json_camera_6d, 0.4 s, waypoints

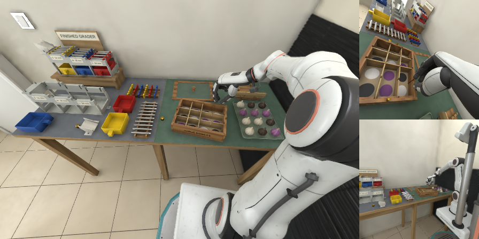R 224 -109 733, -7 59 81, -77 -54 33, 8, tips 21 52 176, 34 81 178, 9 81 178, -14 57 94, -30 56 84. Base. Camera 614, 0 -64 -77
{"arm": {"position": [0.224, -0.109, 0.733], "rotation": [-0.631, 0.599, -0.493, -0.773, -0.543, 0.329], "gripper": 0.008, "thumb": [0.021, 0.052, 0.176], "index": [0.034, 0.081, 0.178], "middle": [0.009, 0.081, 0.178], "ring": [-0.014, 0.057, 0.094], "little": [-0.030, 0.056, 0.084]}, "base": [0.000, 0.000, 0.000]}

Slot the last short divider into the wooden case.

{"arm": {"position": [0.329, -0.156, 0.773], "rotation": [-0.893, 0.361, -0.271, -0.450, -0.756, 0.475], "gripper": 0.008, "thumb": [0.021, 0.052, 0.176], "index": [0.034, 0.081, 0.178], "middle": [0.009, 0.081, 0.178], "ring": [-0.014, 0.057, 0.093], "little": [-0.030, 0.056, 0.084]}, "base": [0.000, 0.000, 0.000]}
